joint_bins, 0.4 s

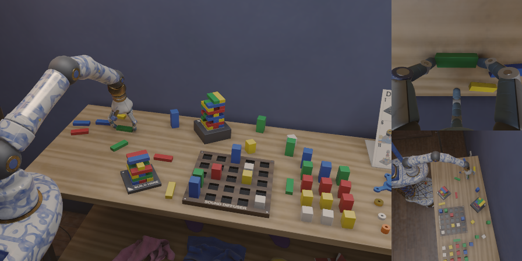R joints 11 60 5 65 -3 41 -67, 712 -93 17, 25 -1 -97, 49 86 12, 86, tips 0 -52 147, 44 26 147, -43 25 146. Torso joints 524. Base. Camera -642 -711 915, 82 18 -54, 22 -98 0

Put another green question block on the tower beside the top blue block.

128 124 128 130 128 130 128 113 128 131 128 124 125 128 132 126 128 128 128 128 128
